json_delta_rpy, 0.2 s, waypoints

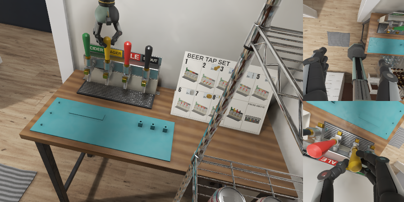R 650 -279 278, 0 -1 -100, -46 89 -1, 26, tips 0 -19 145, 23 15 145, 0 25 147, -23 16 145. L 537 145 543, 0 0 -100, 0 -100 0, 126, tips 0 76 145, 23 -74 147, 0 -74 147, -23 -74 147. Base. Camera -111 -552 671, 75 5 -66, 17 -98 12

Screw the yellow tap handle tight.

{"right": {"position": {"x": -0.8, "y": -0.6, "z": -0.1}, "rotation": {"roll": -0.3, "pitch": -0.3, "yaw": -26.7}, "grip": 0.09, "thumb": {"thumb_x": 0.0, "thumb_y": 8.6, "thumb_z": -3.1}, "index": {"index_x": 0.0, "index_y": -1.1, "index_z": 0.0}, "middle": {"middle_x": 0.0, "middle_y": -13.0, "middle_z": -3.5}, "ring": {"ring_x": 0.0, "ring_y": -1.2, "ring_z": 0.0}}, "left": {"position": {"x": 0.1, "y": 0.1, "z": 0.2}}, "base": {"forward": 0.1, "left": 0.0, "turn_left": 0.0}}
